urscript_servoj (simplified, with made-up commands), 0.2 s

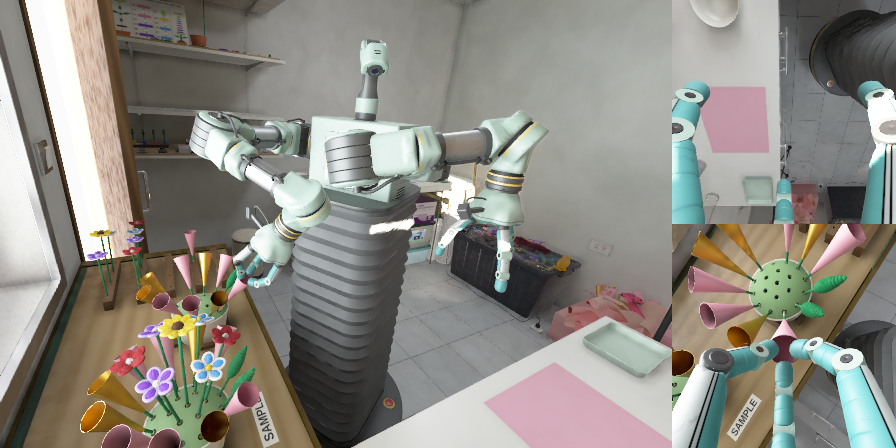R joints 96 -1 -110 97 -139 131 79, 445 -45 215, 15 -55 -82, -84 37 -40, 14, tips 0 -15 146, 13 8 146, -13 8 146. L joints 94 -11 72 139 30 124 97, 254 402 324, 0 0 -100, 0 -100 0, 142, tips 0 82 147, 71 -41 147, -71 -41 147. Torso joints 452. Base. Camera 885 423 591, -81 -46 -36, -52 85 8
right: servoj([1.6774, -0.0240, -1.9154, 1.6912, -2.4268, 2.2874, 1.3775])
right: rq_move(229)
right: set_thumb([0.000, -0.015, 0.146])
right: set_index([0.013, 0.008, 0.146])
right: set_middle([-0.013, 0.008, 0.146])
left: servoj([1.6325, -0.1931, 1.2567, 2.4322, 0.5321, 2.1569, 1.6896])
left: rq_move(0)
left: set_thumb([0.000, 0.082, 0.147])
left: set_index([0.071, -0.041, 0.147])
left: set_middle([-0.071, -0.041, 0.147])
set_torso([0.452])
set_base([0.000, 0.000, 0.0000])

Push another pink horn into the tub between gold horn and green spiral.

right: servoj([1.6496, -0.0016, -1.9335, 1.6988, -2.4474, 2.2639, 1.3894])
right: rq_move(228)
right: set_index([0.014, 0.008, 0.147])
right: set_middle([-0.013, 0.008, 0.147])
left: servoj([1.6318, -0.1958, 1.2557, 2.4323, 0.5312, 2.1577, 1.6918])
set_base([0.000, 0.000, 0.0001])
